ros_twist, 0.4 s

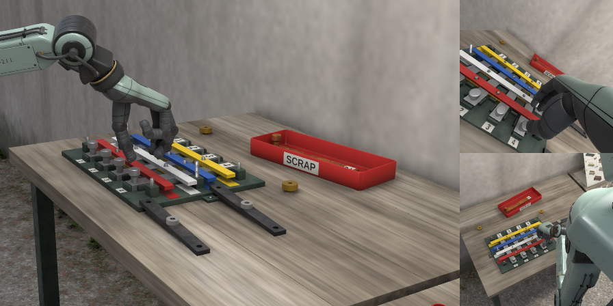R 466 -183 73, 4 0 -100, 99 -12 4, 32, tips 19 31 149, 31 82 150, 8 82 150, -13 48 79. Base. Camera -262 -1365 501, 59 75 -30, 78 -62 1

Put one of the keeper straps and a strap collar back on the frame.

twist: {linear: {x: -0.074, y: -0.230, z: -0.003}, angular: {x: 0.09, y: 0.03, z: -0.03}}
gripper: {position: 0.032}
thumb: {thumb_x: 0.000, thumb_y: 0.000, thumb_z: 0.000}
index: {index_x: 0.000, index_y: 0.000, index_z: 0.000}
middle: {middle_x: 0.000, middle_y: 0.000, middle_z: 0.000}
ring: {ring_x: 0.000, ring_y: 0.000, ring_z: 0.000}
cmd_vel: {linear: {x: 0.000, y: 0.000}, angular: {z: 0.000}}
